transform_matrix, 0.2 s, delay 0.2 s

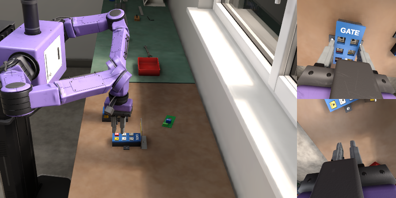R 470 -300 142, 0 0 -100, 100 0 0, 20. L 407 -19 52, 0 0 -100, 17 -99 0, 57. Base. Camera 672 -1414 931, -8 86 -50, 99 11 5
right matrix: 0.002 1.000 0.003 0.470 1.000 -0.002 0.001 -0.300 0.001 0.003 -1.000 0.142; gripper: 0.020
left matrix: 0.986 0.169 -0.002 0.407 0.169 -0.986 -0.001 -0.019 -0.002 0.001 -1.000 0.052; gripper: 0.057
base: 0.000 0.000 0.000

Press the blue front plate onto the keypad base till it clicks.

right matrix: 0.002 1.000 0.003 0.470 1.000 -0.002 0.003 -0.300 0.003 0.003 -1.000 0.142
left matrix: 0.986 0.170 -0.002 0.405 0.170 -0.986 -0.001 -0.019 -0.002 0.000 -1.000 0.039; gripper: 0.047
